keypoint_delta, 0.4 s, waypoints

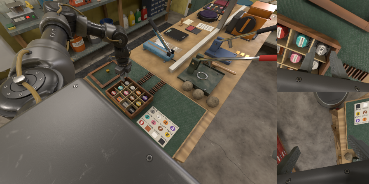R 340 278 -7, 0 100 0, -74 0 67, 110. L -91 601 535, 0 100 0, 54 0 84, 33. Base. Head 42 55. Camera 693, 0 82 57, 100 0 0

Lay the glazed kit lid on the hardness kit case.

R499500500 L430482556463500516540501485 B500500500
